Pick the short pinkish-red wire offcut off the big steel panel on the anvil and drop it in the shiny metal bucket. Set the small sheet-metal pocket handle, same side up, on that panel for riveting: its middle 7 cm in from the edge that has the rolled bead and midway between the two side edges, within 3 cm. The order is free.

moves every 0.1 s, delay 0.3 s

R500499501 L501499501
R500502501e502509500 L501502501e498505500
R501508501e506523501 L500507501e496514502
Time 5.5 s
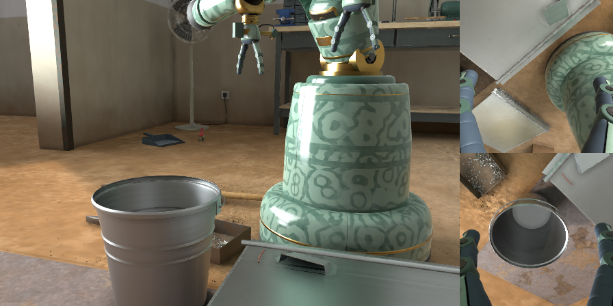C511 R513494476500600500545500411083t500451596i500549597e484456531 L555484427500600500454500589083t500550596i500451597e615459431

R501511501e508531500 L500511501e495520503
R500508501e508527500 L500508501e495518503
Re506517500 Le496511501
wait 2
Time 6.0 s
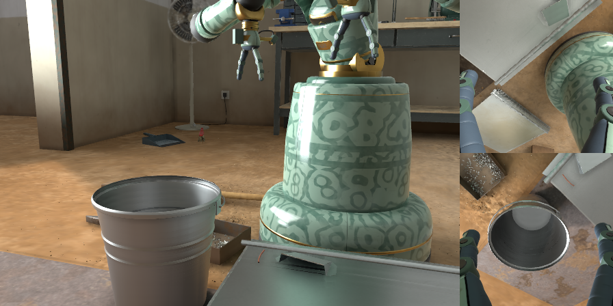C511 R513498476500600500545500411083t500450596i500549597e486464532 L555488427500600500454500589083t500550596i500451597e615464432

hold
hold
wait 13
L496511503499498501500t500498500i500504500e502494498
L492525507499495502500t500490497i500512496e501500501
L488537510498493502500t500488496e497511506
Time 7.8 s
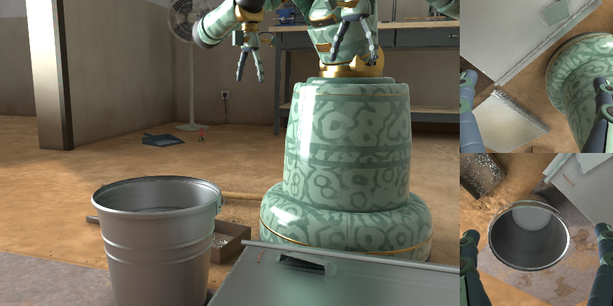C511 R513498476500600500545500411083t500450596i500549597e487469532 L555488427500600500454500589083t500550596i500451597e614467433

L484544511498492503500t500488493i500512491
L483547512498491504500t500491492i500512490
L483548512498491504500t500487492i500511492
L482548512498491503500t500489494i500510495
L482548512498491503500t500491497i500510498
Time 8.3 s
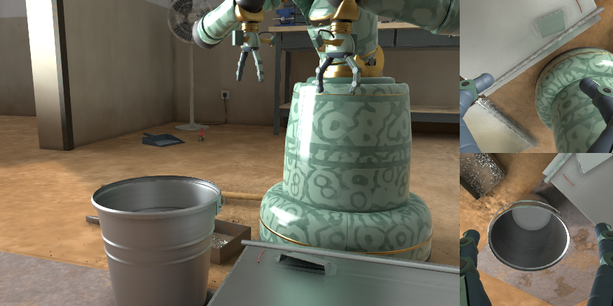C511 R513498476500600500545500411083t500450596i500549597e487468532 L548506432496600498445500583059t500536592i500466591e613470435

L483548512498491504500t500490498i500512499
L483548512497491504500t500490498i500504498
L483548512497491503500t500484494i500513493
L483548512498491503500t500499500i500504500e479520522
L483548513498491504500e477517521
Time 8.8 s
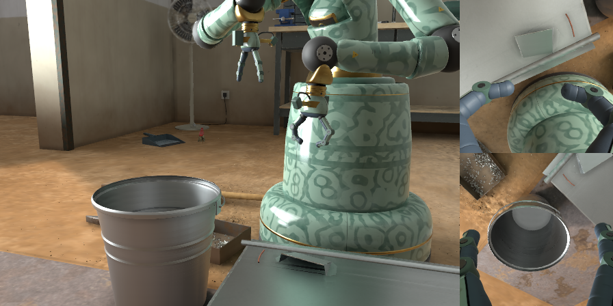C511 R513498476500600500545500411083t500450596i500549597e488468532 L539533438491599493431499572027t500520584i500482585e606484446

L482548512498491504500t500504503e474516522
L482548512498491504500t500499502e470515522
L483548511498491503500t500496498i500508496e466512521
L483547511498491503500t500488492i500519487e462509519
L484545511498491503500t500499500i500499501e458506516
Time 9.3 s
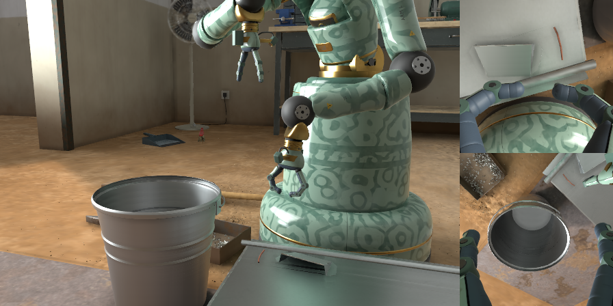C511 R513498476500600500545500411083t500450596i500549597e487468532 L529560445486598487420496560018t500516584i500487584e595494459

L489535509498493502500
L493522506499496501500
L497511503499498501500t500503502
R501499500
hold
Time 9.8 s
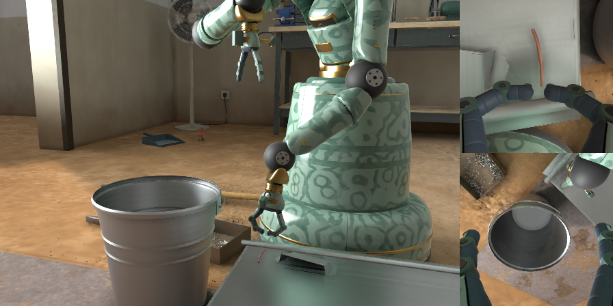C511 R513498476500600500545500411083t500450596i500549597e487469532 L521582450483597482412494548010t500512583i500491583e575499469

hold
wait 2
L501498500
hold
L501498500
hold
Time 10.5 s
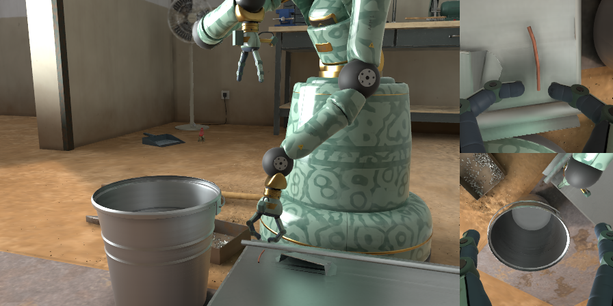C511 R513498476500600500545500411083t500450596i500549597e488469532 L520584450483597481412493547015t500513585i500487585e572499469

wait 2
L500500501
L500502501501500501500
L499504501
L499504501501500501500
L500504502501500501500
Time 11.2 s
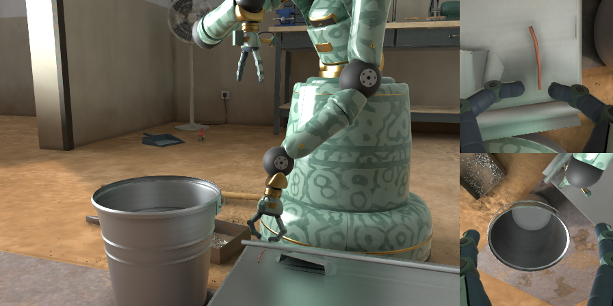C511 R513498476500600500545500411083t500450596i500549597e488469531 L520584450483597481412493547015t500513585i500487585e572499470

L500504501501500502500
L499504501
L499504501500500501500
L499504502500501501500
L499504501501501502500
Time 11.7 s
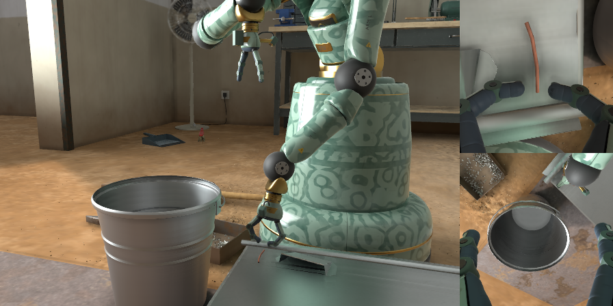C511 R513498476500600500545500411083t500450596i500549597e488469532 L520587451481597483412490546015t500513585i500487585e569498469

L500504501
L500504501501500501500
L499503501
L500502501500500501500
L500501501
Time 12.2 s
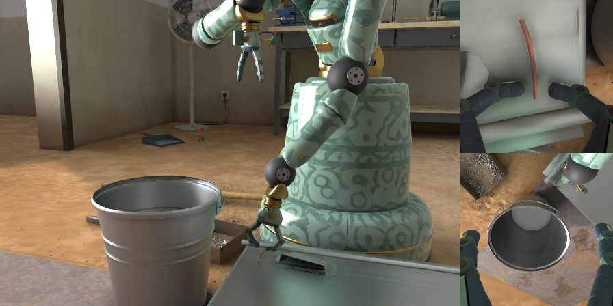C511 R513498476500600500545500411083t500450596i500549597e488469532 L519590452478596485413488547015t500513585i500487585e565498469

L501501500
L500501500
L500501500
L501498500
L501497501
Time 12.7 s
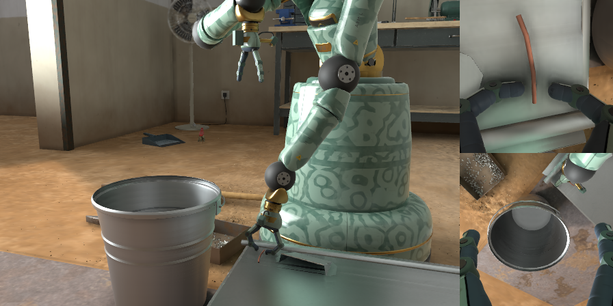C511 R513498476500600500545500411083t500450596i500549597e488469532 L519592452477596485413486547015t500513585i500487584e560496469

Li500498503
hold
hold
hold
Lt500495500i500504501
hold
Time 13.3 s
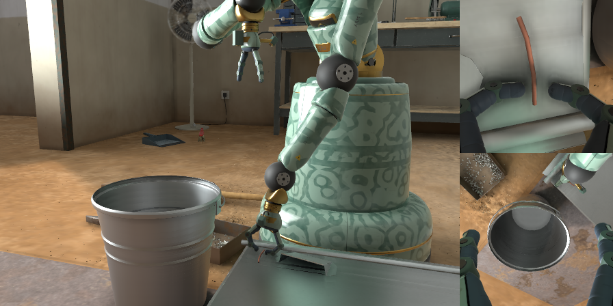C511 R513498476500600500545500411083t500450596i500549597e488469532 L519592452477596485413487547015t500514585i500487584e560496469

Lt500495500i500505501
Lt500497500i500505501
Lt500497500i500505501
Lt500497500i500505500
Lt500499500
Lt500499498i500504497
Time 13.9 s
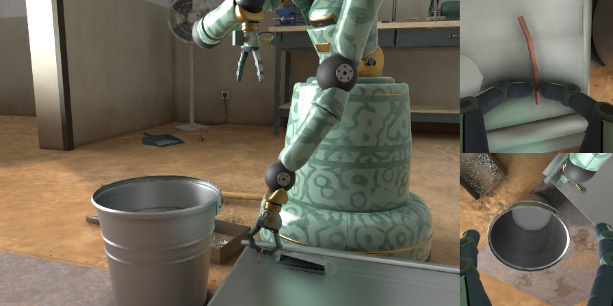C511 R513498476500600500545500411083t500450596i500549597e488469532 L519592452477596485413487547003t500508585i500493585e560496469

Lt500497497i500506496
hold
Li500505497
L500496501t500498499i500504498
L500493501
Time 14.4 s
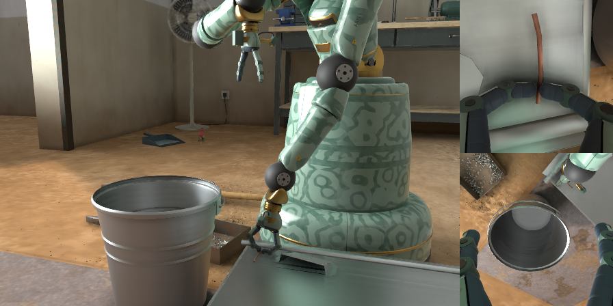C511 R513498476500600500545500411083t500450596i500549597e488469532 L519592452477596485413486547001t500507584i500495584e560496469

L501491500
L501489500
L501487500
L501486500
L500491501
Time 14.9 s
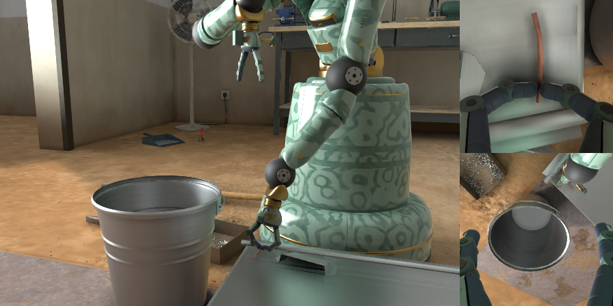C511 R513498476500600500545500411083t500450596i500549597e488469531 L519590452477596485413486547001t500508585i500496584e565498469

hold
hold
hold
hold
R495498512e490492511 L499485500
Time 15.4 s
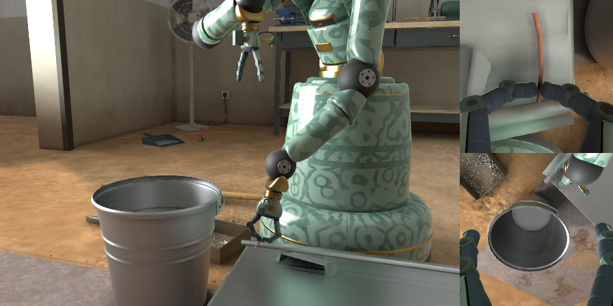C511 R513498476500600500545500411083t500450596i500549597e488469531 L519585452477596485413487547001t500508585i500496584e572499470

R489497524e481483523 L497471500
R484495535e479481535 L496459501
R481495542e483486545 L494452502t500498499
R481495544 L490451503i500502499
R488496528 L491468501t500497499i500503499
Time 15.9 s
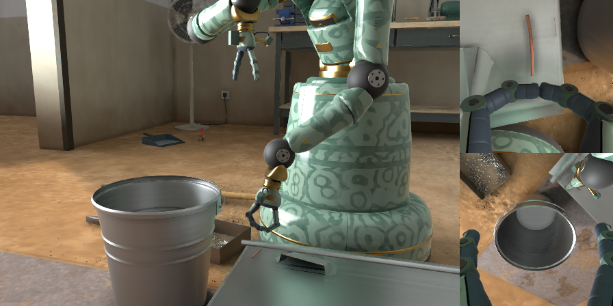C511 R510497482500600500546500411083t500450596i500549597e484465536 L518577452477596485413486547000t500506584i500498583e577499470

Lt500497498i500504498
Lt500497498
R501499500 L501499500t500497498i500505497
L507503496501501498500t500501504i500500503
L517510490503502496500t500518514i500480515
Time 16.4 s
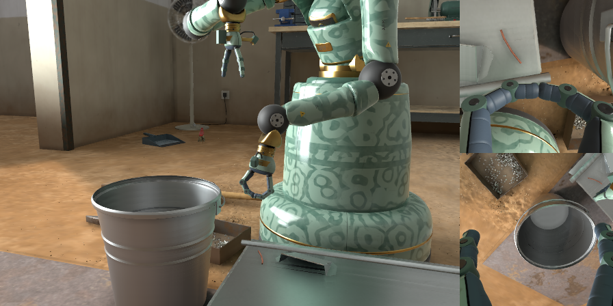C511 R503496497500600500545500411083t500450596i500549597e479460554 L515561452477596485413487547000t500505584i500498584e583499470

L527517484504503493500t500538514i500462515
L535522480505504491500t500540508i500458509
L538524478506505490500t500529500i500468500
L538524478506505490500t500513497i500483497
L531520481505504492500
